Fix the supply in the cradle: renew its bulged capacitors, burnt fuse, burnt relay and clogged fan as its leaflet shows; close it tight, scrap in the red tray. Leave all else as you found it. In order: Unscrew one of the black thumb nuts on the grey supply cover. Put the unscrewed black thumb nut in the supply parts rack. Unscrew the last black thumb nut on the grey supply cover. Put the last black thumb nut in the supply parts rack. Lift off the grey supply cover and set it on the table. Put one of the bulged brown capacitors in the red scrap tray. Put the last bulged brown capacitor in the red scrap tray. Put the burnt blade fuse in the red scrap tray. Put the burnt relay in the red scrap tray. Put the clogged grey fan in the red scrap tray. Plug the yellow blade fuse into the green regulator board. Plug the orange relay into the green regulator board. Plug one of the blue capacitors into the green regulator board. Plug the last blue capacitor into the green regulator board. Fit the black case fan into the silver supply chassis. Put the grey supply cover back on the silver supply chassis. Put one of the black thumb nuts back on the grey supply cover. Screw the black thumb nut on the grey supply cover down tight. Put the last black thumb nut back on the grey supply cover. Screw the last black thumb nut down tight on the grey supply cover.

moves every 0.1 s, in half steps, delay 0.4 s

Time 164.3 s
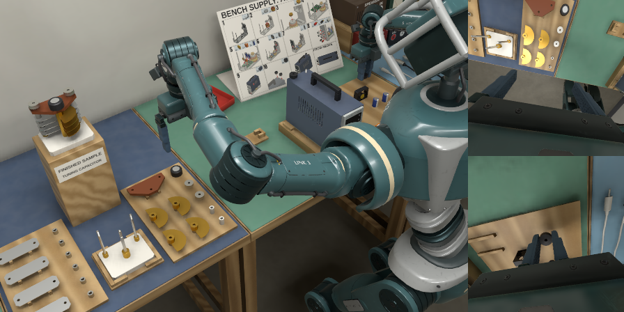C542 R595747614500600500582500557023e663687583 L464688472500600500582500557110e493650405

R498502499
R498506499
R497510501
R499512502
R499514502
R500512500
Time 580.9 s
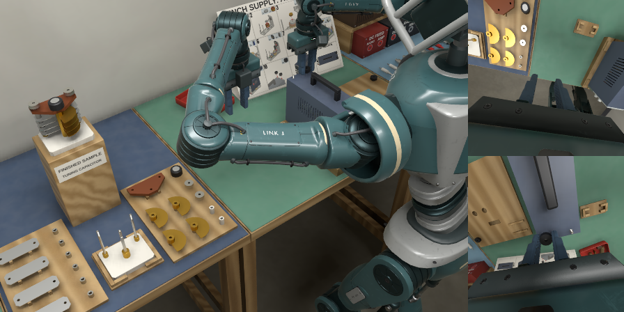C542 R540708569502600501408502460023e613663579 L490688499500600500582500557034e476650428

R500500500502578501500
R500500500500578500500
R500500500500578500500
R500500500500568500500
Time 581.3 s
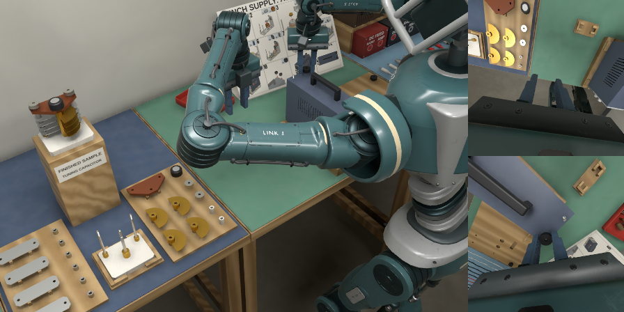C542 R540708569502600500402502519023e613663579 L490688499500600500582500557034e476650428

R500500500500540500500
hold
hold
R500500500500500500515
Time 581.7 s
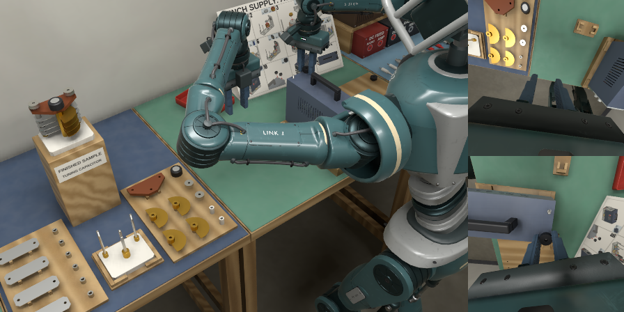C542 R540708569502600500423501564023e613663579 L490688499500600500582500557034e476650428

R500500500500500500513
hold
hold
hold
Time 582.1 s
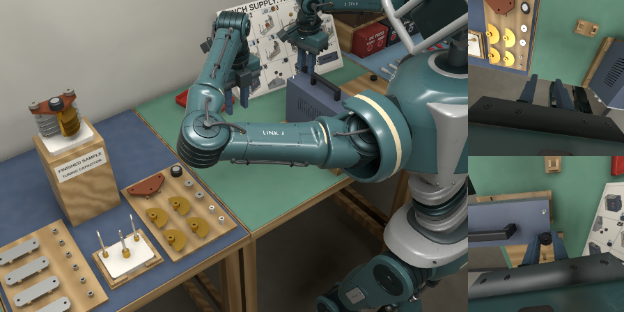C542 R540708569502600500431501573024e613663579 L490688499500600500582500557034e476650428

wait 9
R500500500500500500496
hold
R500500500500500500496
R500500500500500500496
hold
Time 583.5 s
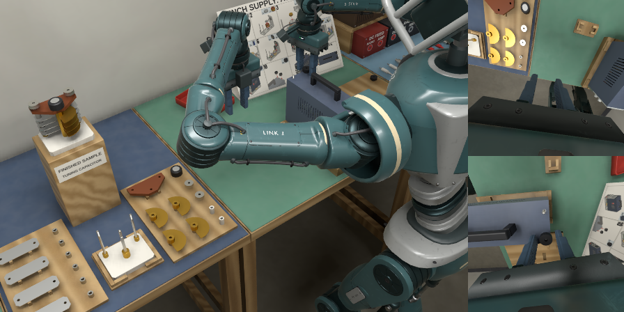C542 R540708569502600500431501572035e613663579 L490688499500600500582500557034e476650428

R500500500500500500496
hold
R500500500500500500496
hold
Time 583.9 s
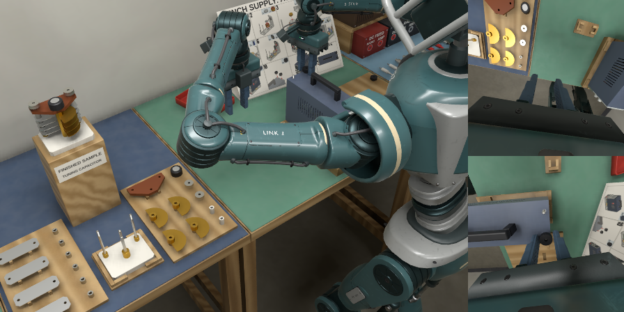C542 R540708569502600500431501572028e613663579 L490688499500600500582500557034e476650428

R500500500500500500496
R500500500500500500505
hold
hold
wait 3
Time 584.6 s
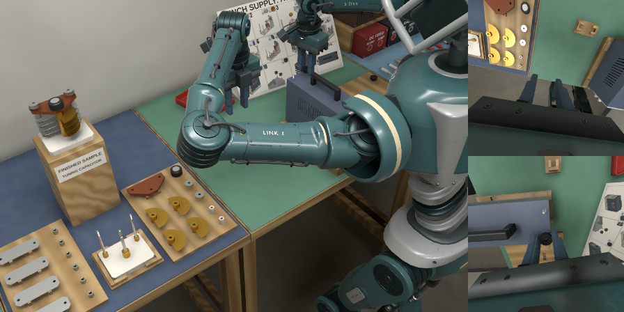C542 R540708569502600500431501572023e613663579 L490688499500600500582500557034e476650428

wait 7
R500500500500500500515
R500500500500500500513
hold
hold
hold
hold
hold
hold
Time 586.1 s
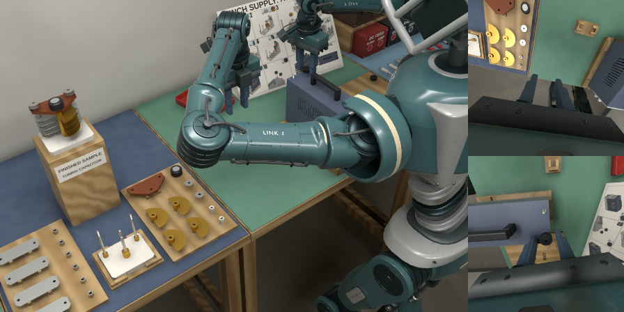C542 R540708569502600500431501572036e613663579 L490688499500600500582500557034e476650428

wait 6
R500500500500492500500
R500500500500470500500
R500500500500448500500
R500500500500440500500
R500500500499440502500
R500500500497440501500
R500500500500440500500
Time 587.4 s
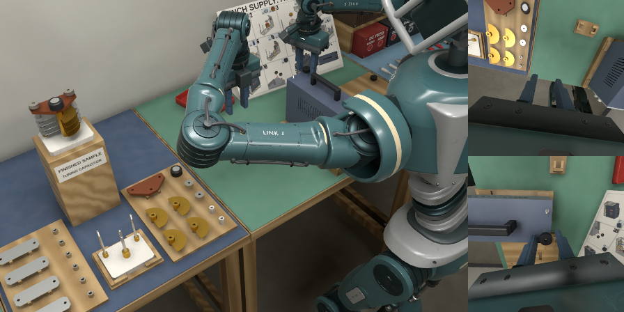C542 R540708569502600500417501556036e613663579 L490688499500600500582500557034e476650428

R500500500500438500500
R500500500500438500500
R500500500500440500500
R500500500500440500500
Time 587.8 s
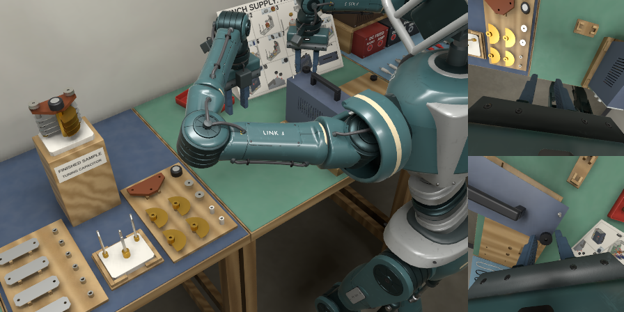C542 R540708569501600500401501513036e613663579 L490688499500600500582500557034e476650428

R500500500497438501500
R500500500497438501500
R500500500500440500500
R501500498500440500500
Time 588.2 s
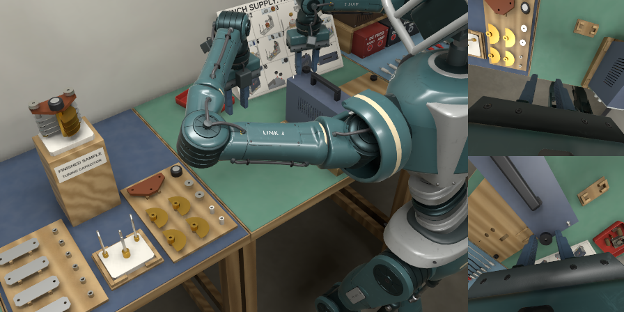C542 R540708569501600500406501467036e613663579 L490688499500600500582500557034e476650428

R501500498500440500500
R500500500499440502500
R499500502499440502500
R499500502500440500500
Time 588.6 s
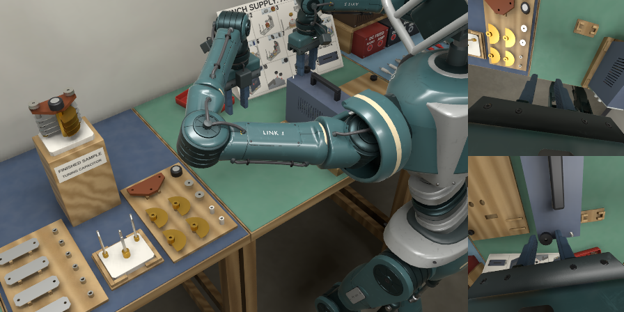C542 R540708569501600500431501428036e613664579 L490688499500600500582500557034e476650428

R500500500500440500500
R500500500500440500500
R500500500499440502500
R500500500497438501500
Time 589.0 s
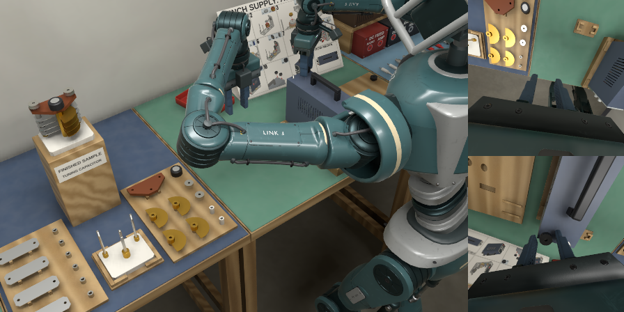C542 R540708569501600500465500406036e613664579 L490688499500600500582500557034e476650428

R500500500498438499500
R498500499500440500500
R500500500500440500500
R500500500499440502500
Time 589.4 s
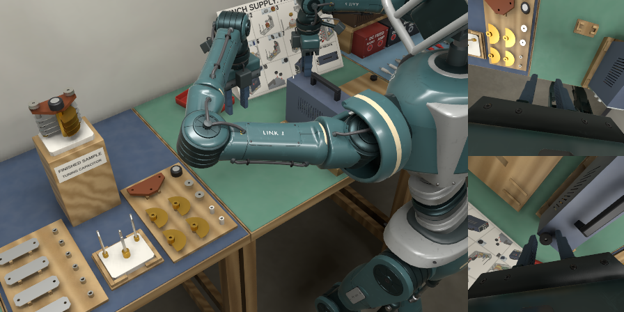C542 R540708569501600499516499401036e613664579 L490688499500600500582500557034e476650428

R500500500499448502500
R500500500500470500500
hold
hold
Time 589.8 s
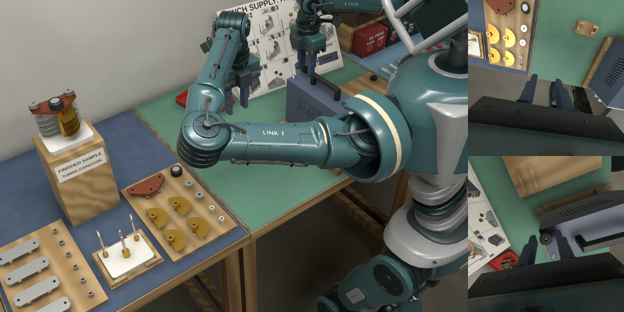C542 R540708569501600499559499419036e613664579 L490688499500600500582500557034e476650428

hold
hold
hold
hold
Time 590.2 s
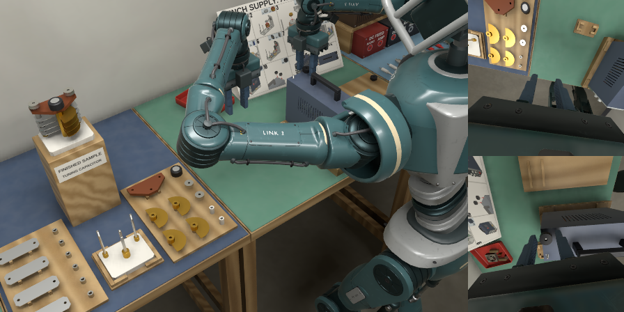C542 R540708569501600499569499427036e613664579 L490688499500600500582500557034e476650428

R500500500500500500496
hold
R500500500500500500496
R500500500500500500496
hold
R500500500500500500496
hold
R500500500500500500496
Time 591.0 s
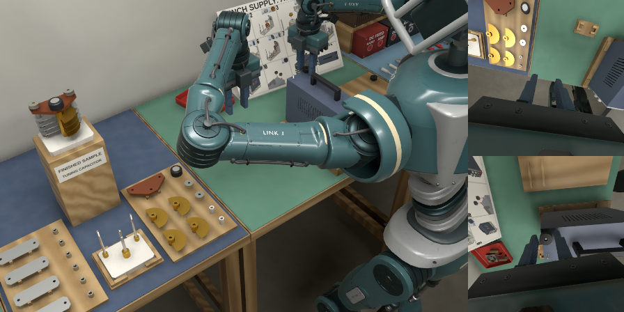C542 R540708569501600499569499427028e613664579 L490688499500600500582500557034e476650428

hold
R500500500500500500496
R500500500500500500505
hold
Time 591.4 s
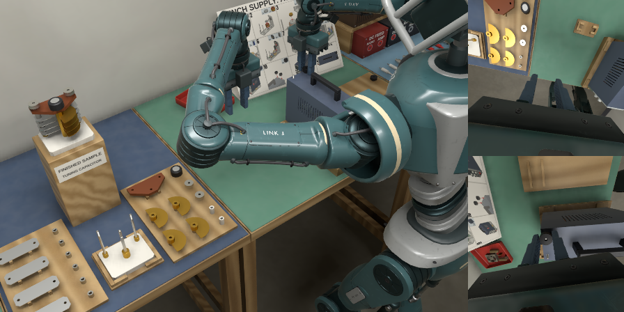C542 R540708569501600499569499427024e613664579 L490688499500600500582500557034e476650428

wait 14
R500500500500504500500
R500500500500514500500
R500500500500526500500
R500500500500530500500
R500500500500530500500
R500500500500530500500
